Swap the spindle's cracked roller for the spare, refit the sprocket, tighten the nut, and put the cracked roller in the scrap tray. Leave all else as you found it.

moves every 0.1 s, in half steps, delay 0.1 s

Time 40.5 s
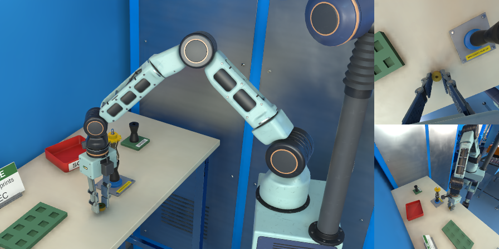C529 R448748561500600499564501577027e515622565

R500510500
R500500500
hold
hold
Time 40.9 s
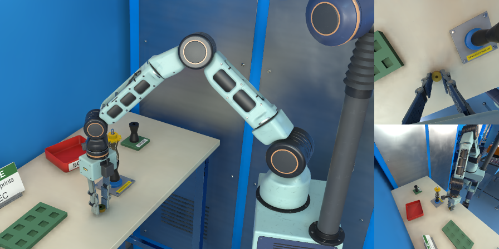C529 R447749561500600499564501577027e515623565

hold
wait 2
R501500502500500500515
hold
hold
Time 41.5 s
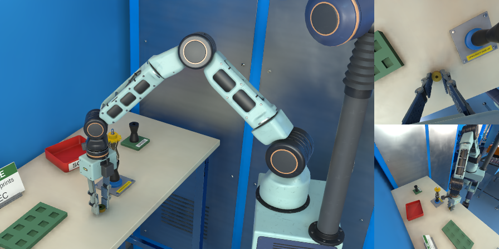C529 R448749561500600499564501577034e515623565

hold
R498496501
R498480501
R500460500503502501500
